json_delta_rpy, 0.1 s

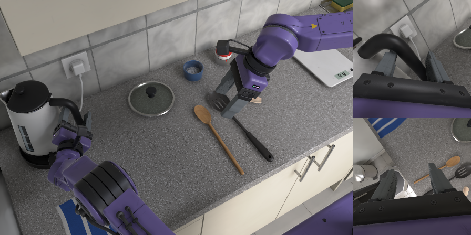R 474 -26 320, 18 40 -90, 91 -42 0, 66. L 767 276 149, 89 -46 -4, -37 -65 -66, 59. Camera 31 367 992, 53 -31 -79, -50 -87 0

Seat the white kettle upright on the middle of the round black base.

{"left": {"position": {"x": 1.9, "y": -1.0, "z": 7.5}, "rotation": {"roll": -0.1, "pitch": 0.1, "yaw": 1.1}, "grip": 0.57}}
